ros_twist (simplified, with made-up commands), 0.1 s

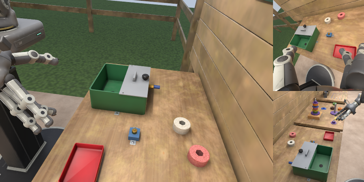R 414 -263 288, 61 53 -58, 31 -84 -44, 145, tips 0 -85 177, 30 125 157, 0 83 179, -30 125 157. Base. Camera 693 -637 565, -6 82 -58, 99 12 6

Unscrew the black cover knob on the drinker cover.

twist: {linear: {x: 0.114, y: 0.161, z: -0.023}, angular: {x: 0.04, y: 0.38, z: -0.53}}
gripper: {position: 0.129}
thumb: {thumb_x: 0.000, thumb_y: 0.028, thumb_z: -0.002}
index: {index_x: 0.000, index_y: 0.000, index_z: 0.000}
middle: {middle_x: 0.000, middle_y: -0.036, middle_z: -0.003}
ring: {ring_x: 0.000, ring_y: 0.000, ring_z: 0.000}
cmd_vel: {linear: {x: 0.000, y: 0.000}, angular: {z: 0.00}}
